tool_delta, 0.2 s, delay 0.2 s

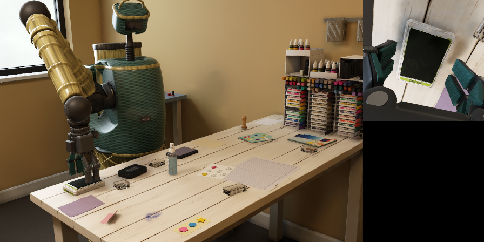R -349 495 1279, 0 100 0, 71 0 -71, 93. Base. Camera 542, -1 24 97, 100 3 0

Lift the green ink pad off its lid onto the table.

R499499523500499500501 B500500500
